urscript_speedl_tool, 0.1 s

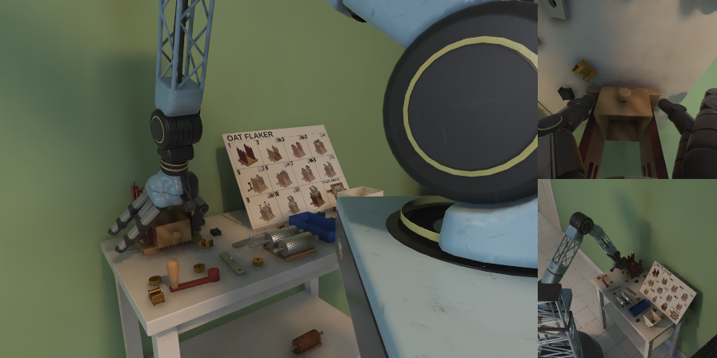R -252 300 809, -22 93 31, -83 0 -56, 108, tips 0 -67 176, 30 123 159, 0 64 178, -30 124 157. Base. Camera 1155, -1 22 98, 100 4 0

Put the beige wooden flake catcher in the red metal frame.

speedl(in_tool([0.048, -0.002, -0.024, 0.00, 0.00, 0.00]), a=5)
rq_move(74)
set_thumb([0.000, 0.000, 0.000])
set_index([0.000, 0.000, 0.000])
set_middle([0.000, 0.000, 0.000])
set_ring([0.000, 0.000, 0.000])
set_base([0.000, 0.000, 0.00])
